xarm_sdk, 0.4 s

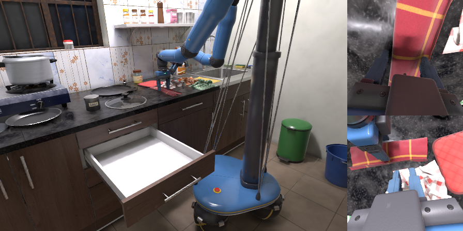R 480 -311 912, 38 56 -73, 83 -56 0, 19. L 497 -173 827, -1 1 -100, -63 -78 0, 65. Base. Camera 61 1174 1182, 25 -90 -37, -97 -25 -4
right.set_servo_cartesian([479.9, -311.5, 912.1, -179.9, -42.9, 55.9])
right.set_gripper_position(168)
left.set_servo_cartesian([496.8, -172.7, 826.8, -179.9, 0.5, -39.0])
left.set_gripper_position(586)
base.move(0.0, 0.0, 0.0)

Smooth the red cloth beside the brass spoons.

right.set_servo_cartesian([480.0, -311.5, 911.9, -179.8, -42.9, 55.7])
left.set_servo_cartesian([496.5, -173.3, 814.7, -179.9, 0.2, -39.1])
base.move(-0.1, 0.0, 0.0)
